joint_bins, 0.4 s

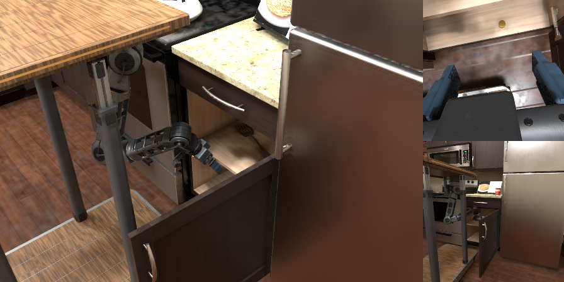R joints 34 -22 36 140 41 -100 -50, 465 -248 435, 53 -5 -85, -2 -100 4, 94. Torso joints 108. Camera -370 -1292 1518, 51 63 -59, 76 -64 -3

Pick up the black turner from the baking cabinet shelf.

128 128 128 128 128 128 128 255 99
